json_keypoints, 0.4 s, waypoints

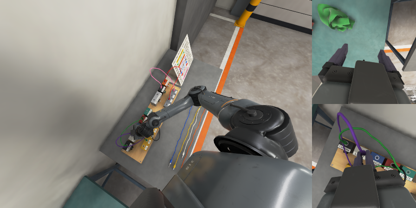R 379 24 180, 39 38 -84, 77 -64 7, 13. L 166 627 222, 0 0 -100, 0 -100 0, 94. Base. Head -45 68. Camera 200 -40 975, 26 -26 -93, -71 -71 0
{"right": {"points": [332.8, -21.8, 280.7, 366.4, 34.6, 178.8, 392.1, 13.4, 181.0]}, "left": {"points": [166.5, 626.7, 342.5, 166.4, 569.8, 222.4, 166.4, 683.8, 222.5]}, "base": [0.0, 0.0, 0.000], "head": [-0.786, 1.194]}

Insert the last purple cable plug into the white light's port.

{"right": {"points": [334.5, -4.9, 226.0, 374.0, 51.1, 126.9, 388.4, 37.3, 126.9]}, "left": {"points": [166.3, 626.5, 343.0, 166.3, 569.5, 223.0, 166.3, 683.5, 222.9]}, "base": [-0.1, 0.0, 0.000], "head": [-0.782, 1.194]}
